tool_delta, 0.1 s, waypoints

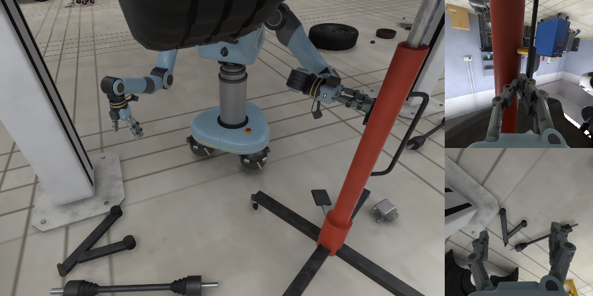R -427 689 935, 0 100 0, 92 0 -40, 104. L 423 423 691, 77 9 -63, 63 2 78, 0. Camera 1206, -1 64 77, 100 2 0

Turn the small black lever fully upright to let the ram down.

R500501499500500500500 L498506506499500500500
